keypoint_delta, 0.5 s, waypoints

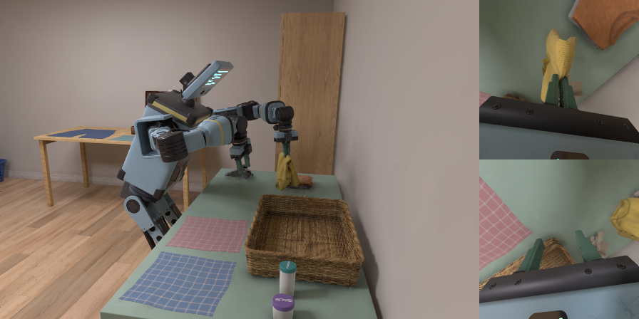R 26 413 1435, 18 96 22, 42 -27 86, 58. L 241 411 1673, 9 100 -3, 97 -8 23, 4. Base. Camera 622, 0 25 97, 100 -1 0

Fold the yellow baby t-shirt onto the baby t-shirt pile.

R500500500 L506492522503499502517498491
